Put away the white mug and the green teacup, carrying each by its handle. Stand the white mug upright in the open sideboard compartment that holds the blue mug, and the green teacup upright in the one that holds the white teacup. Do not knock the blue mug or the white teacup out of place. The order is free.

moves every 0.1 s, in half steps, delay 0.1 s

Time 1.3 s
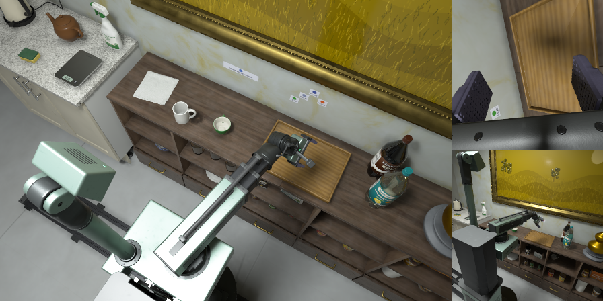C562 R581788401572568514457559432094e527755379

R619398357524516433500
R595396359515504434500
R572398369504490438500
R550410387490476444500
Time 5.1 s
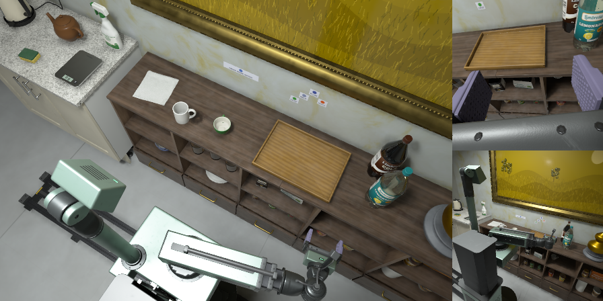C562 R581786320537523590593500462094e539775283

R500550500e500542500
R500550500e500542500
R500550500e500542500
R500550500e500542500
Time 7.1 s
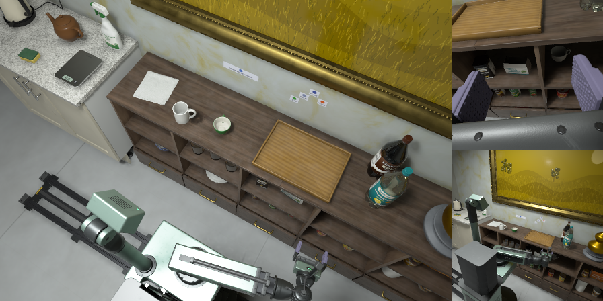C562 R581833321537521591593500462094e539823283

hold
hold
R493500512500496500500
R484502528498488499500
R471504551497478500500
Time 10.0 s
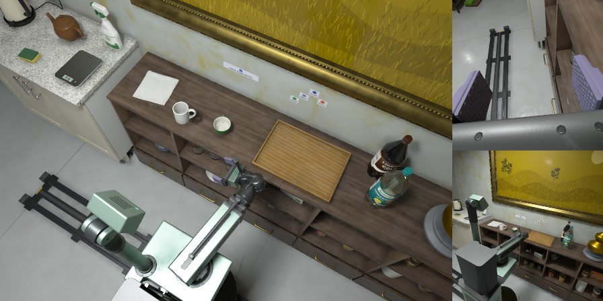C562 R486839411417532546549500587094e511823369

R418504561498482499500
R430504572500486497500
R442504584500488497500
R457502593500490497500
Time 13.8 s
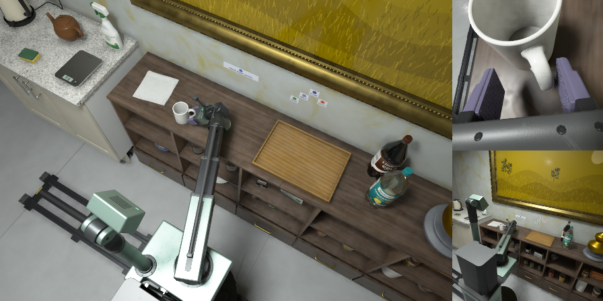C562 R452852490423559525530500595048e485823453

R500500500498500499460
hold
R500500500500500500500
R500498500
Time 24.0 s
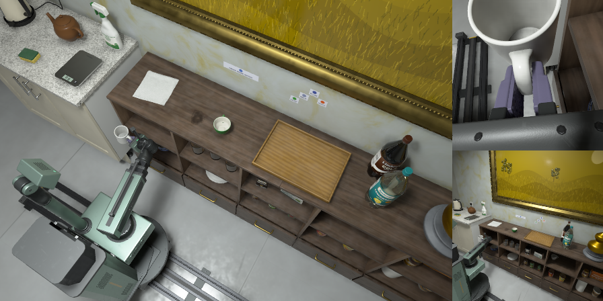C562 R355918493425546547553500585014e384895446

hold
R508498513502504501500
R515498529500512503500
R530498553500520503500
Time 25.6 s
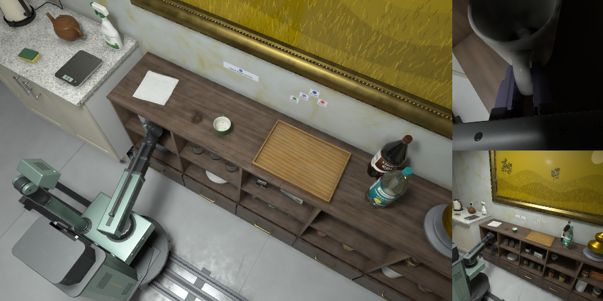C562 R376924529460559570587500549014e389895471

hold
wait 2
R500502500498500499528
hold
hold
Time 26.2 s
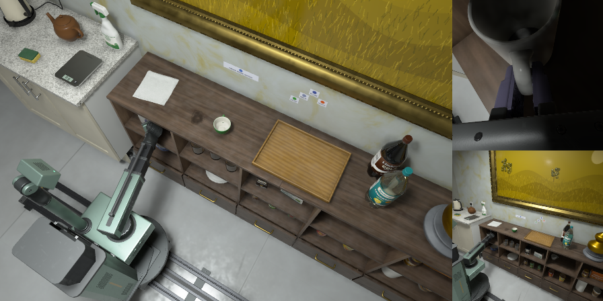C562 R376924529460559570587500549016e389896471

hold
hold
hold
R503498492500500500526
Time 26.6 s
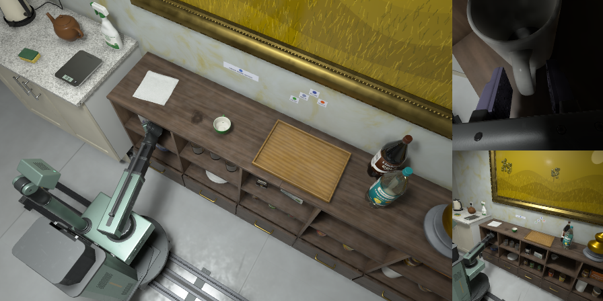C562 R376925529460559570587500549042e389896471

R509498482
R520496460502502501538
R531494436502504501500
R538494421502506501500
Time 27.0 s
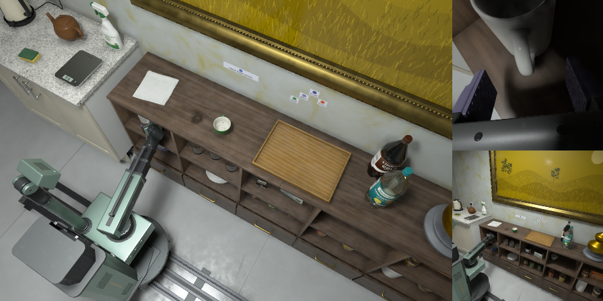C562 R381924520461558571588500548094e392895462

R540498415502508501500
R539500409502508501500
R537500408500508500500
R522500429500500500500
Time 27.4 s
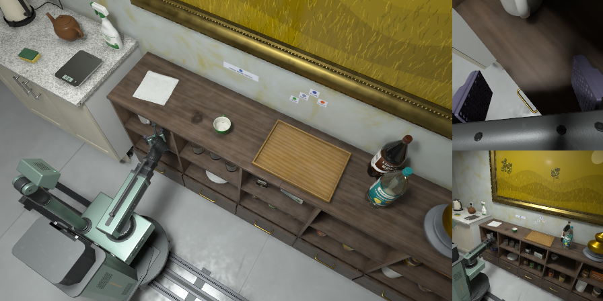C562 R388923503464557574590500543094e395895447

R493498467500484500500
R463500509500474500500
R439500541500472500500
R419500547502474501500
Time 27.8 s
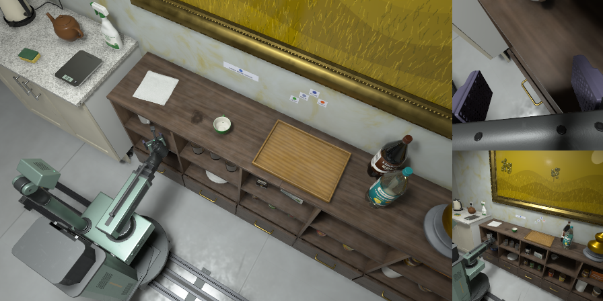C562 R382923500454557568583500556094e394895444

R407498533502480501500
R402498513500488500500
R401498498
R400498489502498501500
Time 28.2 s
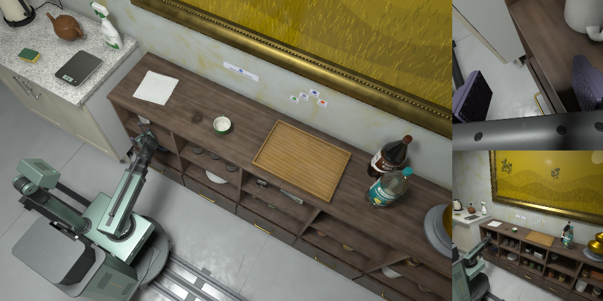C562 R364923505447557563577500564094e385895450

R400498489
R400498492500498503500
R402496496
R411498498502498501500
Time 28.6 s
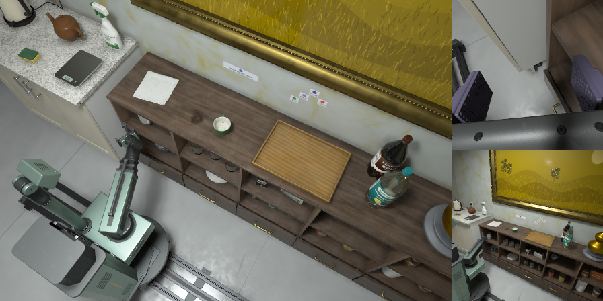C562 R342923503446556563576500565094e368895448

R428498498
R446498499500498500500
R464498498
R481498498
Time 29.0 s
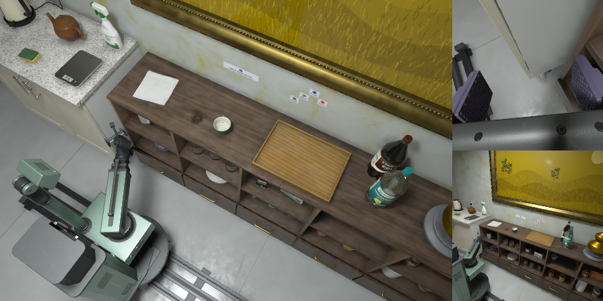C562 R327922503445556562575500566094e355895447

hold
hold
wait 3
R500496500
R500488500e502490501
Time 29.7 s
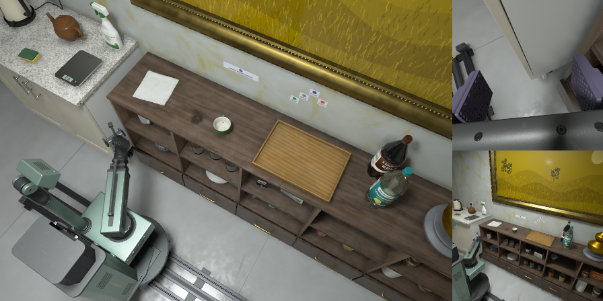C562 R326922503445556562575500566094e354895447

R500480500e502482501
R500472500e502474501
R500466500e502466501
R500458500e502462501
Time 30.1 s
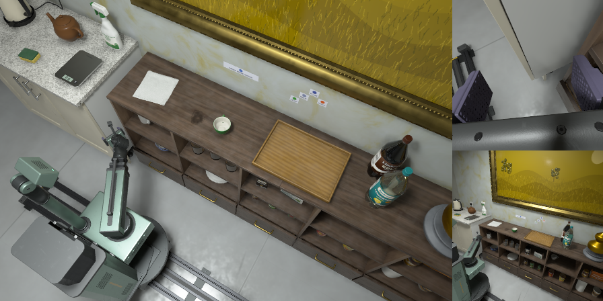C562 R326918503445556562575500566094e354891447

R500450500e503458500
R500444500e504456498
R499444502e503458500
R500446500e503458500
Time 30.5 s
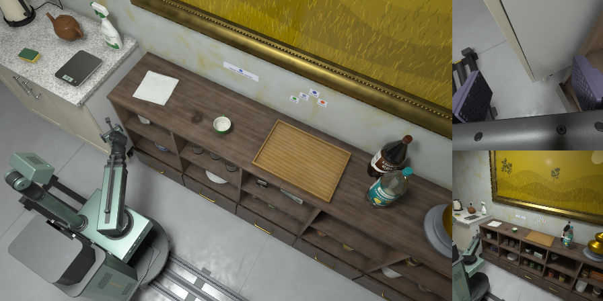C562 R326908503444554563575500566094e354882447

R500450500497498498500e502458501
R500450500e502458501
R500450500e500458500
R500450500e500458497
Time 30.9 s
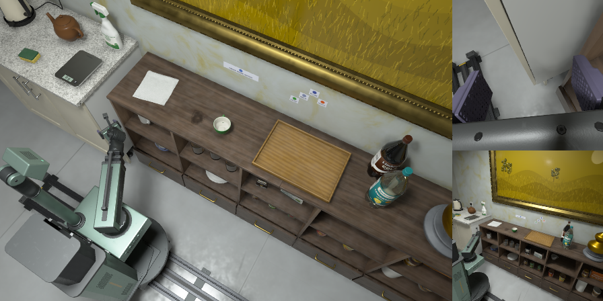C562 R326897503443554563574500567094e355869447

R500450500e498458499
R500450500e498458499
R500450500e498458499
R500450500e498458499
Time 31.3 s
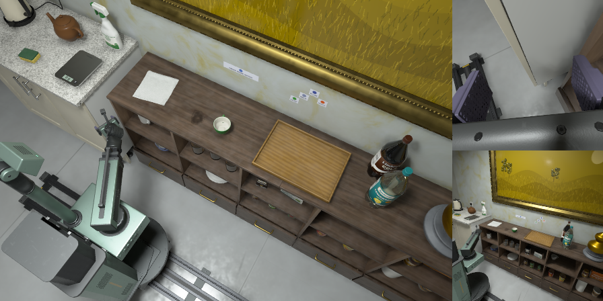C562 R326887503444554563574500567094e355859447

R500450500e498458499
R500450500e498458499
R500450500e498458499
R500450500e498458499
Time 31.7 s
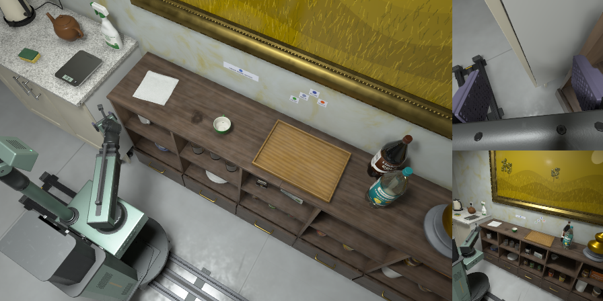C562 R326877503444554563574500567094e355849447

R500452500e500458500
R500450500e500458500
R500448500e500458497
R500450500e500458497
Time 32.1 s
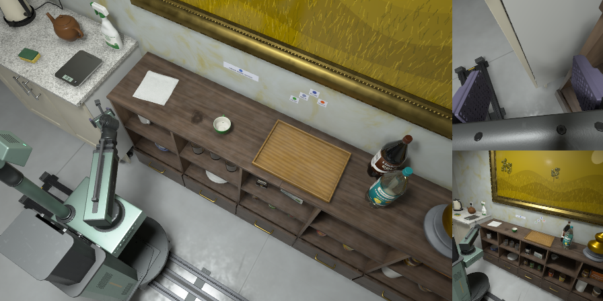C562 R326867503443554563574500567094e355839447

R500452500e500458500
R500450500e500458500
R500450500e500458500
R500450500e500458500
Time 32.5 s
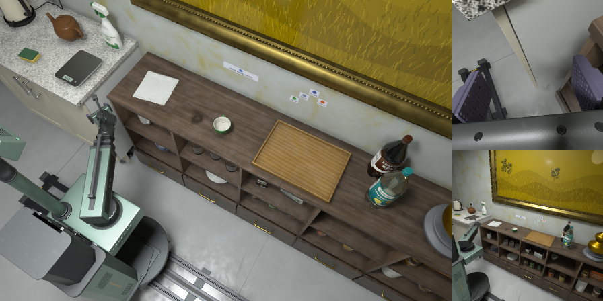C562 R326858503444554562574500567094e355832447

R500454500e500458500
R500460500e499458502
R500468500e498464503
R500478500e499478502
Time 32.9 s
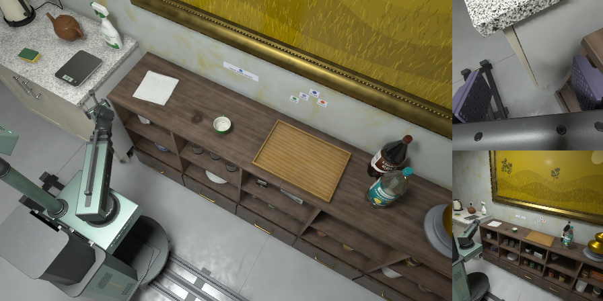C562 R326848503444555562574500567094e354822447

R500490500e500490500
hold
hold
R499500502
R501496506500504503500
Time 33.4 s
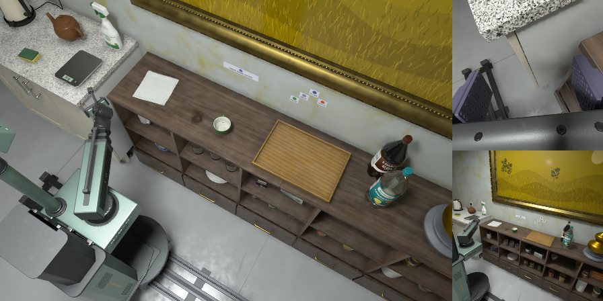C562 R326845503444555562574500567094e354818448

R504488511503512510500
R510476520507520518500
R517466530509528524500
R527456538512536534500
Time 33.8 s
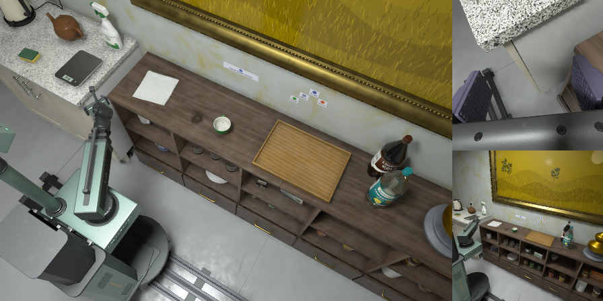C562 R327843505446550568580504560094e354818447

R539444542513544542500
R554436541516552552500
R571432539520558560500
R590432533521564569500
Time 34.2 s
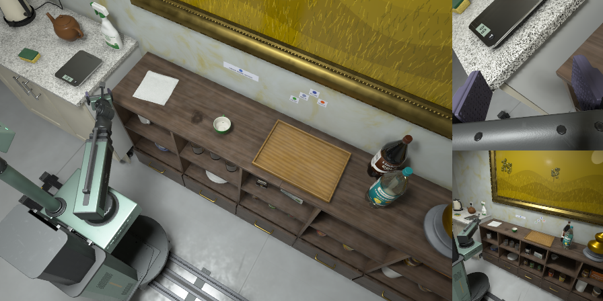C562 R335831514459527587590527533094e356818447

R611436522522568574500
R646444506526574572500
R708462487525586547500
R763482461513596510500
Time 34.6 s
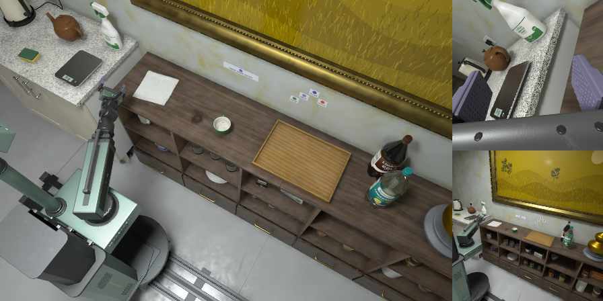C562 R367817518510498600568573495094e363818445

R786500428494598488500
R774516394479596484500
R752530363467594490500
R725542339460592500500
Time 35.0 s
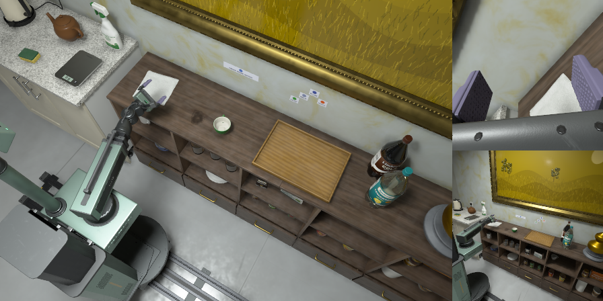C562 R420818504566499575556568452094e381818443

R691550324456586509500
R653554318453576519500
R618556318455568526500
R588556328459560531500
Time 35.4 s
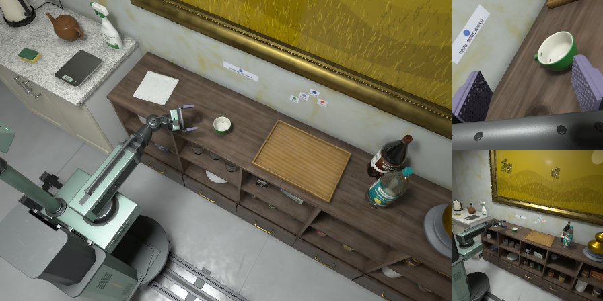C562 R466829462596523514503543410094e407818433

R562554346463550535500
R539548366469540534500
R523540390474532531500
R514530412481524528500
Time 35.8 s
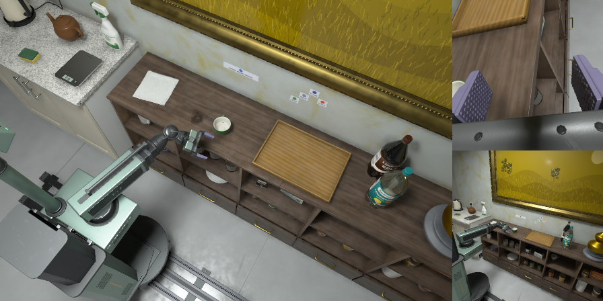C562 R477839432588542477467518407094e417818426

R508522436486516522500
R504514458491512516500
R500508480496506509500
hold
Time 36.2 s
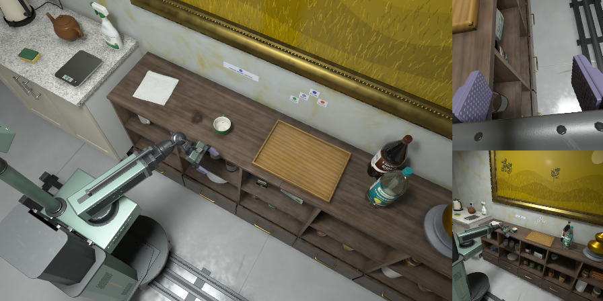C562 R479844417575553460453501412094e424818420

hold
hold
B500502500
B500512500
B500528500
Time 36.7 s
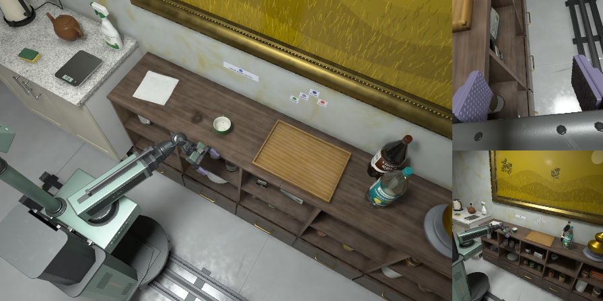C562 R479844417575553460453500412094e423818421

B500542500
B500551500
B500556499
B500557499
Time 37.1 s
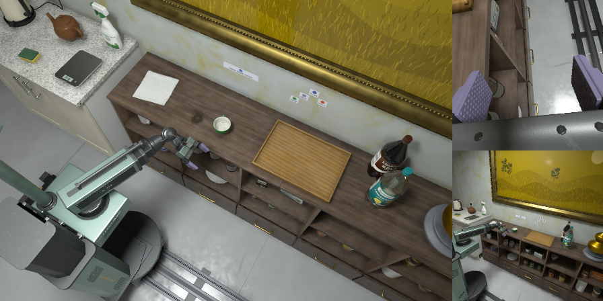C562 R465844425575553460453500412094e409818429

B499552500
B499543500
B501531500
B500516500
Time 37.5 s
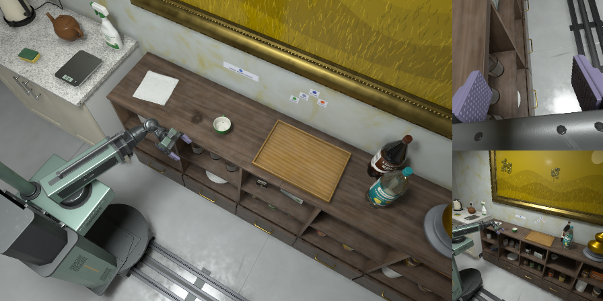C562 R445844437575553460453500412094e389818440

hold
hold
hold
hold
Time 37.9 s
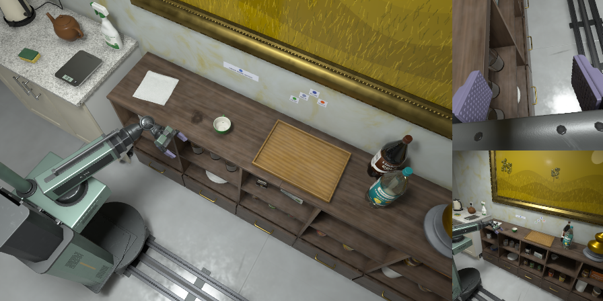C562 R441844439575553460453500412094e386818442

hold
hold
hold
R505502514500502500500
R513502532502506501500
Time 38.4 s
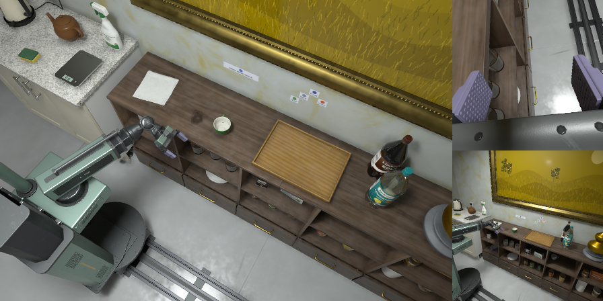C562 R441844439575553460452500412094e386818444

R522504560500510503500
R530506580502512504500
R536508595502514504500
R539508597502516504500
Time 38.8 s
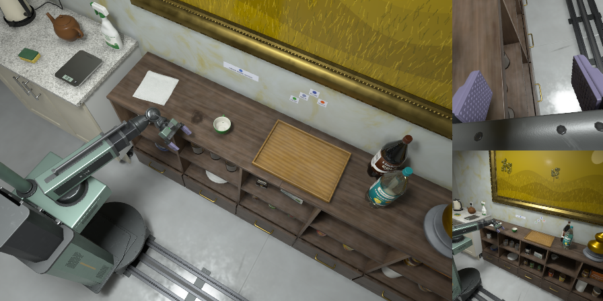C562 R447845454570555455446500416094e396818462

R541508599504516505500
R542508597505518504500
R545508592505518504500
R548508592504518505500
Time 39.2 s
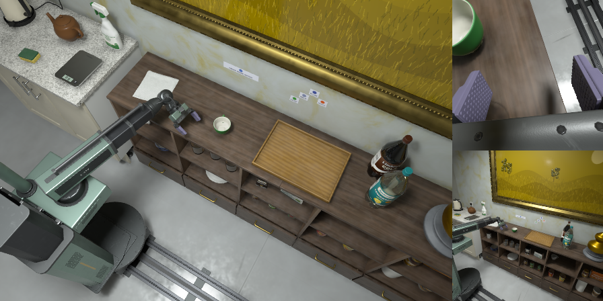C562 R455847473563558448436500423094e407818480

R552508590504522505500
R558508586505524504500
R565508577505528504500
R566508565505532504500
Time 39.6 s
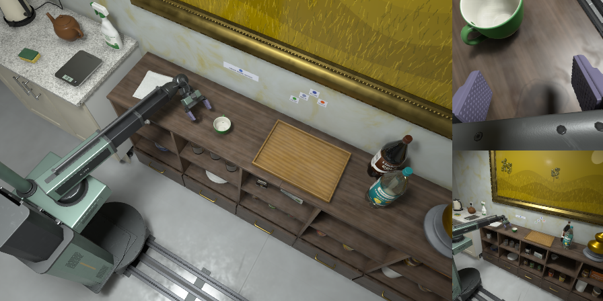C562 R468849495549562439422500437094e431818509

R563508540506534502500
R556508512506536502500
R547508491505536504500
R537508475505534504500
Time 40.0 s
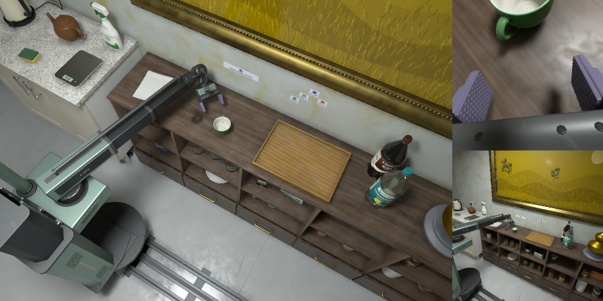C562 R480850502533565431410500457094e447818518

R524506468504528501500
R516504469503522500500
R509502479503516500500
R505502486502510501500
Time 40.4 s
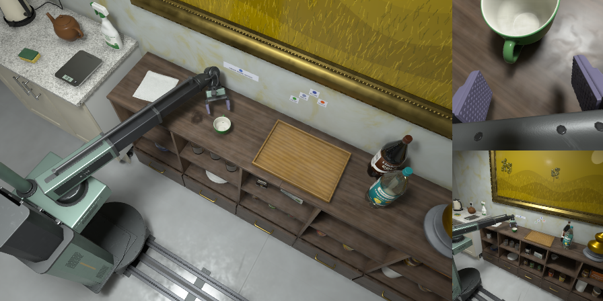C562 R487851496516568428402500478094e460818514

R502500494
hold
hold
R500500500
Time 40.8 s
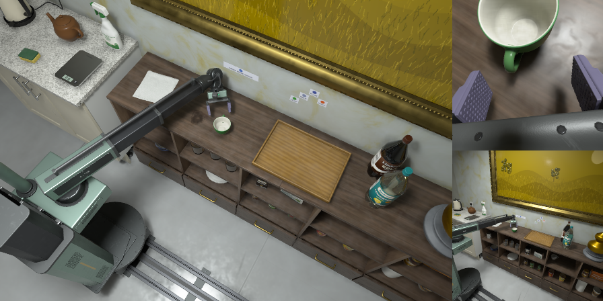C562 R487852494512568428401500483094e462818513

hold
R500506497506498499500
R500512493510496500496
R501518488515494504500
R501522488519494505493
